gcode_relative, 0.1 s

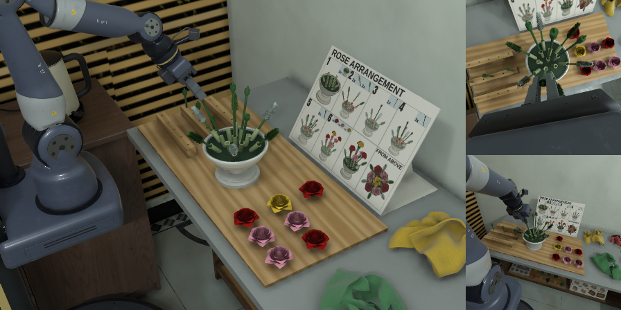R 430 -7 1094, 47 -15 -87, -2 -99 16, 13. Base. Camera -77 -1223 1841, 35 73 -58, 88 -47 -6

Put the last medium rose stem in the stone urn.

G91 G1 X1.6 Y-1.2 Z-5.4 A0.0 B0.0 C0.0 S0.4
